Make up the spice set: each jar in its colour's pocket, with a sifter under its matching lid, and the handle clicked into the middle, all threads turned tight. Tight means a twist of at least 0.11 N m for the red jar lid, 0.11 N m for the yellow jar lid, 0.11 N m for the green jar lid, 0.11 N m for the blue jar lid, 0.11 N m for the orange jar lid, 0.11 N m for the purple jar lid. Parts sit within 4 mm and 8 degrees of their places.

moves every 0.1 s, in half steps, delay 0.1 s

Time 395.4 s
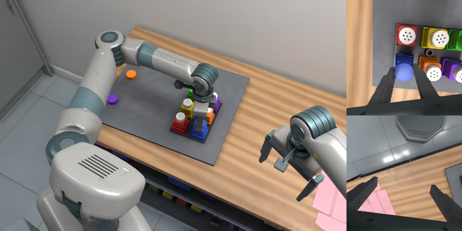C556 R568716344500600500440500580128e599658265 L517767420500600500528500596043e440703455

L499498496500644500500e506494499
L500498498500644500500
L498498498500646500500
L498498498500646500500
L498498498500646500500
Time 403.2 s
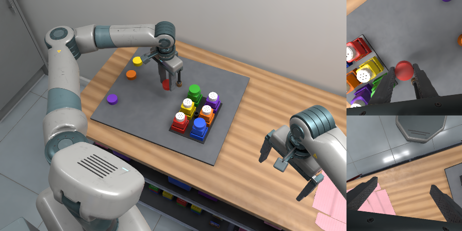C556 R567716344500600500440500580128e599658265 L487761461500600501427500568043e401697453

L533484396498394500500
L536488400498392498500e549496509
L537490404498392498500
L536494410500394498500
L531498419500402500500
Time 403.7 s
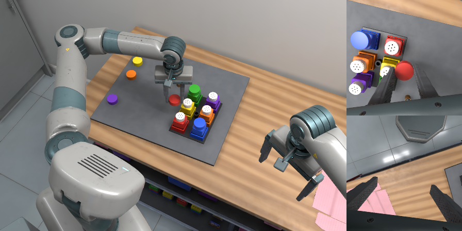C556 R568716344500600500440500580128e599658265 L495759438500600501401500489043e412696455

L526502432500416500500
L519502450498438500500
L512502465498458498500
L505500481
L500500490
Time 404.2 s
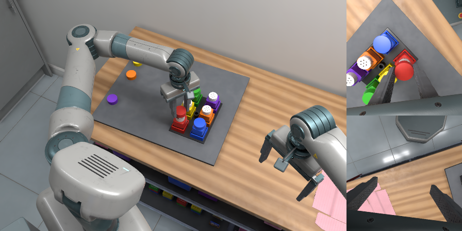C556 R568717344500600500440500580128e599658265 L499760428500600500415500448043e419697456

L499498496500498500500
hold
L500498498
hold
L500504498
L498510498
L498518500
